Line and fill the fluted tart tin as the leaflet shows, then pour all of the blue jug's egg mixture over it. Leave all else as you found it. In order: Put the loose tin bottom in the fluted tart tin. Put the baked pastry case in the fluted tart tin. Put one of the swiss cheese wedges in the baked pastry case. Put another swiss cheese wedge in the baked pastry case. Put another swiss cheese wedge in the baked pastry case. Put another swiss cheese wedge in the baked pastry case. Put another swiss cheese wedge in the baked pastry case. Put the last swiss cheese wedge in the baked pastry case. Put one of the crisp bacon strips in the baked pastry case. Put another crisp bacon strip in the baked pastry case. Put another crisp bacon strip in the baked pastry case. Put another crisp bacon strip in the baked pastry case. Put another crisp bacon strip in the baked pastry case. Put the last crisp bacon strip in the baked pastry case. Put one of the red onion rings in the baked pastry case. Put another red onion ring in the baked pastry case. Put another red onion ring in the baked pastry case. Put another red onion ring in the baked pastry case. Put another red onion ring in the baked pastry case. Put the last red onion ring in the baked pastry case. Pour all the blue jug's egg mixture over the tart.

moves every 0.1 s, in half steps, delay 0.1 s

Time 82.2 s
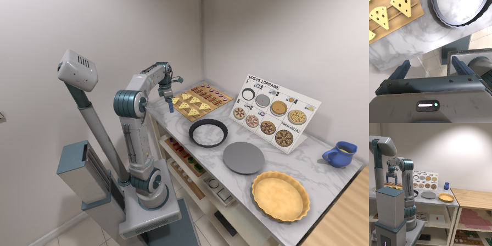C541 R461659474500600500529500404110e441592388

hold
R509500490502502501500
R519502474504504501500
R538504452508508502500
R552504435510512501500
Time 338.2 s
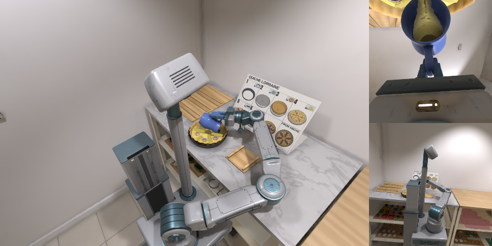C541 R522663452409510541458500409012e563673342

hold
hold
R491500504498500493500
R479502509494500484500
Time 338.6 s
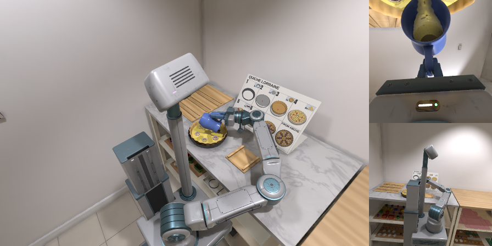C541 R522663452410510541458500409012e563673342

R467506514489500472500
R463510515486500467500e480430520
R460512516484500465500e475428522
R460516516483500464500e471428525
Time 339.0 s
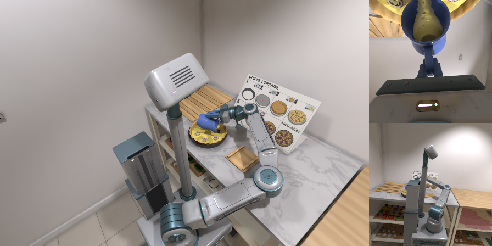C541 R515665455413531539459500409012e561662345

R462518517483500462500e464426528
R463518515485500463500e459426530
R463512515485500463500e454428531
R463504515485500463500e449428536
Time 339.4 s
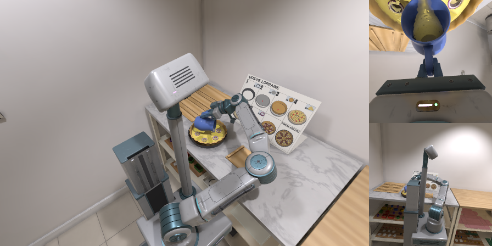C541 R507668458424556534459500409012e554648350

R463500515485500463500e444430539
R465500516484500465500e440436540
R469502515483502464500e437442541
R472502513485502463500e435448541
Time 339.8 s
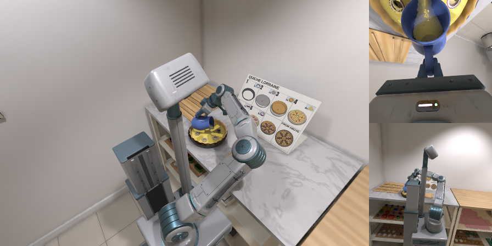C541 R500669462441577526459500409012e543634358

R473502509485500463500e435454541
R481500507486500465500e438464537
R505498495490498475500e464476517
R535496478494496484500
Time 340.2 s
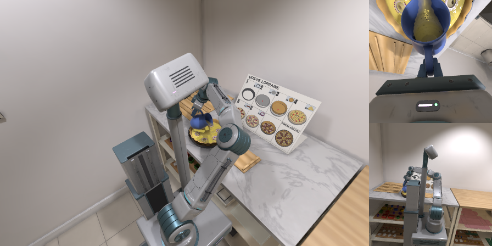C541 R495670464462591517459500409012e530625366

R567492458497494487500
R584490448498490485500
R596490441496488482500e519488451
R603490438494488482500e521494454
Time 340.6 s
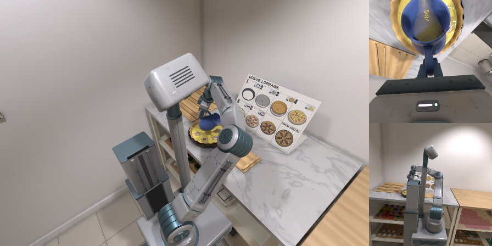C541 R509668455471595514464502407012e530622361

R606490437494490482500e517492453
R604488436496490482500e513490452
R604486436496488482500e510490453
R606488437497488481500e510492455
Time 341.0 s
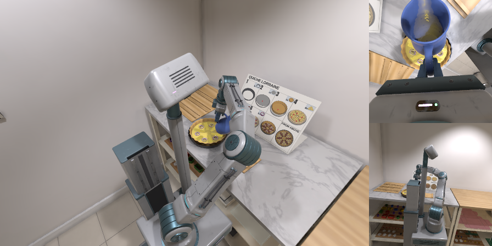C541 R530667443482598510471504404012e534620351

R606488437495488480500e509494459
R604486436495490480500e508494461
R603486438496490482500e508496463
R603486438496488482500e508498463
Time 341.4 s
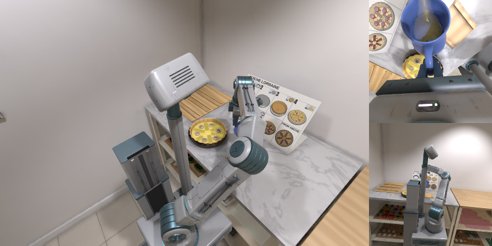C541 R551664430494600506479504402012e536619342

R605488439497488481500e507500465
R605488439497488481500e507500467
R606486437497490481500e508502469
R606486437494490482500e508504471
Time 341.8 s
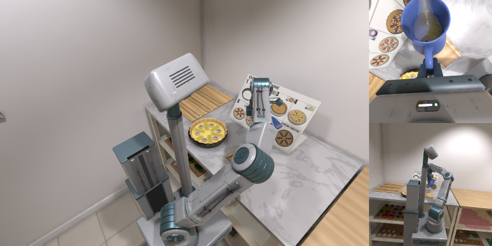C541 R572662417506600504488505401012e538619335

R605488439495490480500e509506473
R604492443497488481500e511508474
R606498443497488481500e513512474
R608504446497488481500e516514477
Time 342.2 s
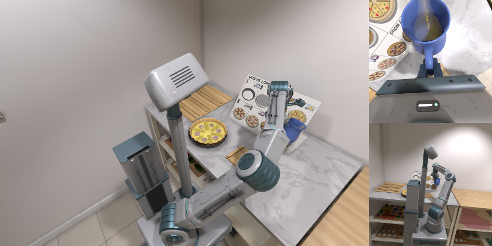C541 R594660405518598502496503400012e540620329

R608514450497488479500e518520478
R609522455499488479500e522524479
R610532459501488480500e524530479
R609538465501488480500e527534482
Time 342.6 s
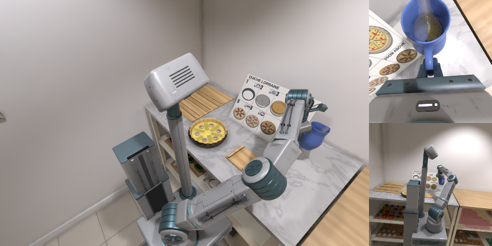C541 R616664395531595503505501400012e544624325

R605546470502488478500e529538483
R602552475502488478500e529542485
R599560479501488480500
R593564483503488480500
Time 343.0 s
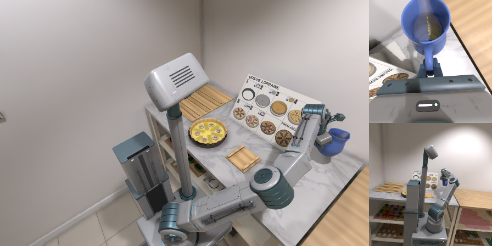C541 R637674388543590506514500401012e550632322

R575570489502490484500
R553572493503494488500
R527562499502496492500
R510548503e512522487
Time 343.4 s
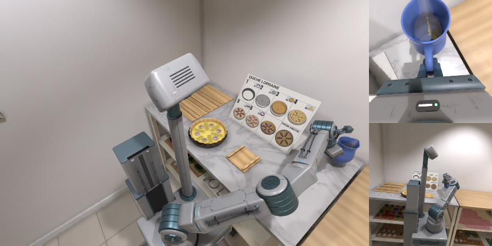C541 R651688386551586510519500402012e555641321

R499528502
R499518502
R498510499
R498506499
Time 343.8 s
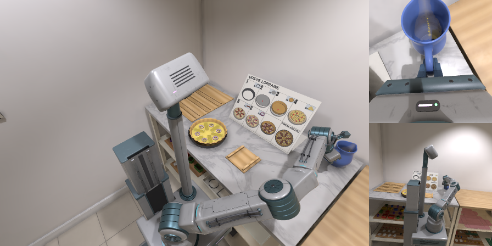C541 R652695386551585511520500402012e557645319

hold
R500500500500502500527
hold
hold
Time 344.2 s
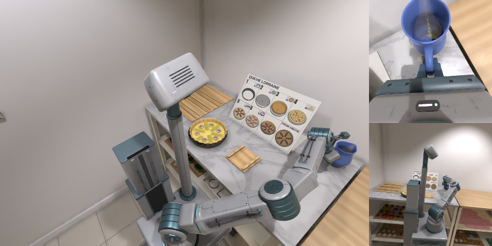C541 R652695386552585511519500402029e557645319

hold
hold
hold
hold
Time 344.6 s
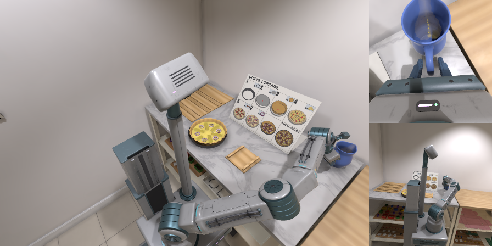C541 R652695386552585510519500402039e557645319

R498480499
R498458499
R498434499
R498424499
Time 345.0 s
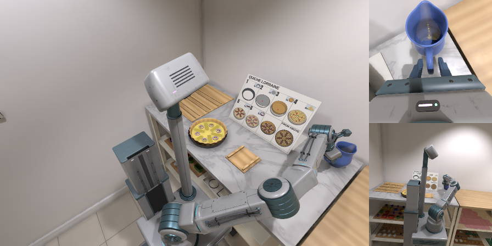C541 R651690386552585510519500402039e556643320

R495416497
R486416492e484474504
R479420486e479470492
R474426481e479468486
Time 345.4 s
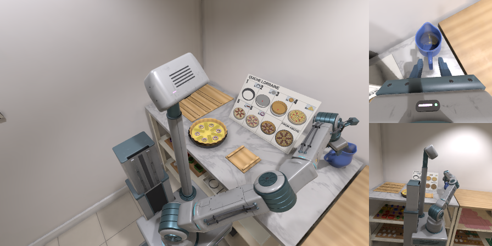C541 R650673385552585510519500402039e554638322

R475442483
R483462487
R492482492
hold
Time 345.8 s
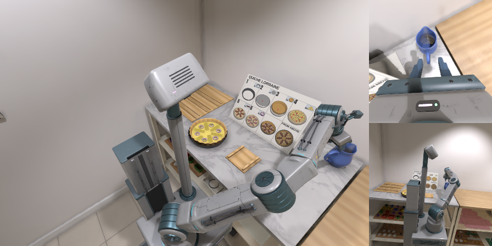C541 R646663382552585510519500402039e550632320

hold
hold
hold
hold
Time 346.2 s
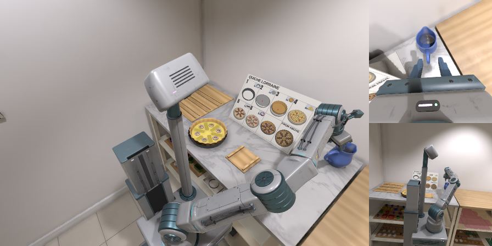C541 R645663382552585510519500402039e550632320

hold
hold
hold
hold
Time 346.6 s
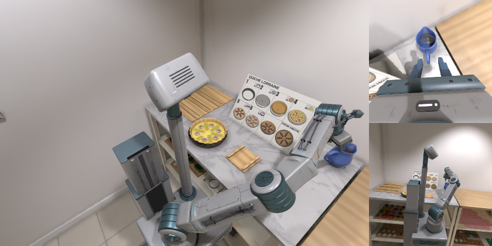C541 R645663382552585510519500402039e550632320

hold
hold
hold
hold
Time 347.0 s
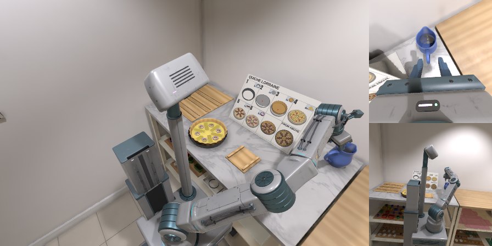C541 R645663382552585510519500402039e550632320

hold
hold
hold
hold
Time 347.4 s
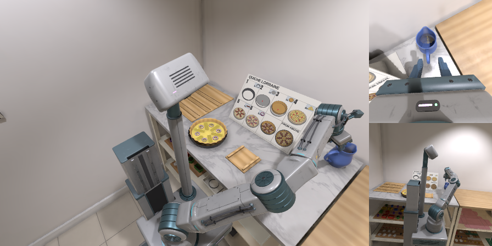C541 R645663382552585510519500402039e550632320

hold
hold
hold
hold
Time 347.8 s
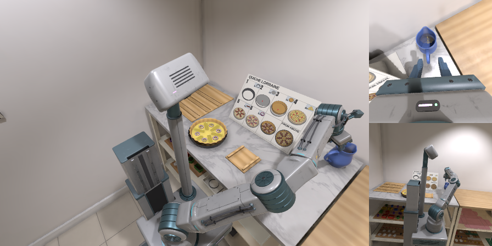C541 R645663382552585510519500402039e550632320

hold
hold
hold
hold
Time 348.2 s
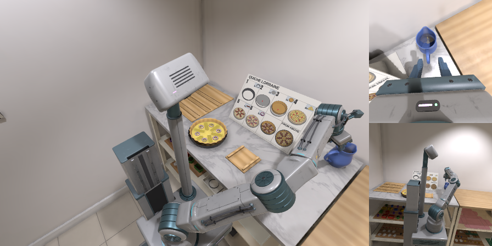C541 R645663382552585510519500402039e550632320

hold
hold
hold
hold
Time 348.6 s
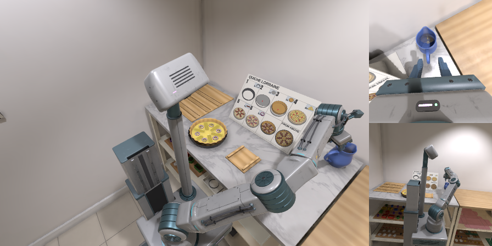C541 R645663382552585510519500402039e550632320

hold
hold
hold
hold
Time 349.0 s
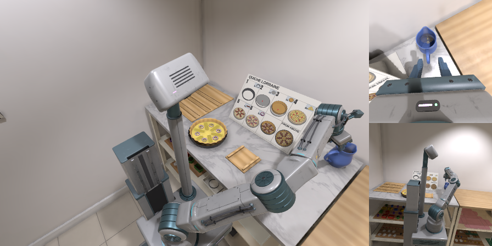C541 R645663382552585510519500402039e550632320

hold
hold
hold
hold
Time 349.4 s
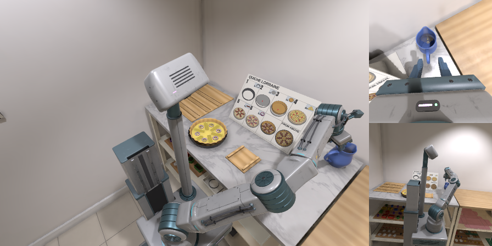C541 R645663382552585510519500402039e550632320

hold
hold
hold
hold
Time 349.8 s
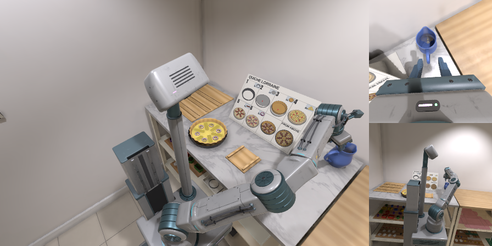C541 R645663382552585510519500402039e550632320

hold
hold
hold
hold
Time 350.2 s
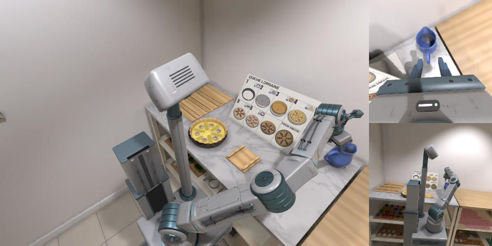C541 R645663382552585510519500402039e550632320

hold
hold
hold
hold
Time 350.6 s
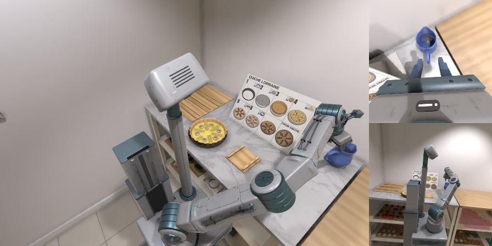C541 R645663382552585510519500402039e550632320

hold
hold
hold
hold
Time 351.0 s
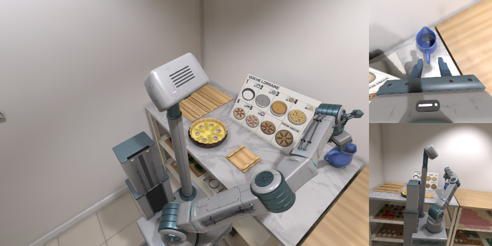C541 R645663382552585510519500402039e550632320

hold
hold
hold
hold
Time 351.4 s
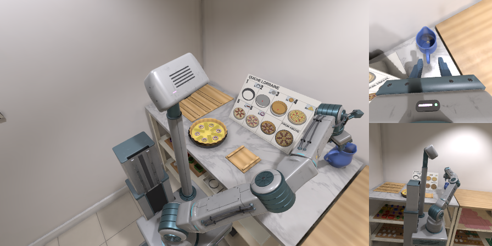C541 R645663382552585510519500402039e550632320

hold
hold
hold
hold
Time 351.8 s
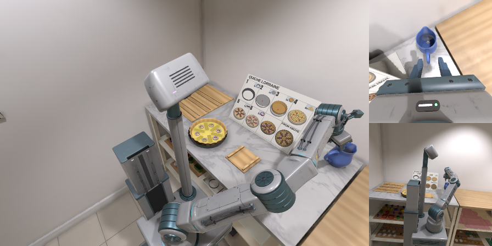C541 R645663382552585510519500402039e550632320

hold
hold
hold
hold
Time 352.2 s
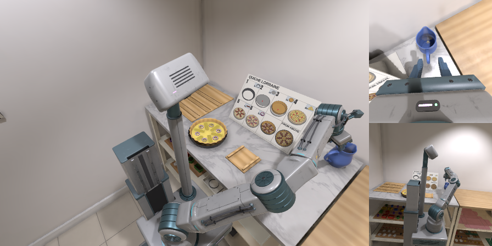C541 R645663382552585510519500402039e550632320

done
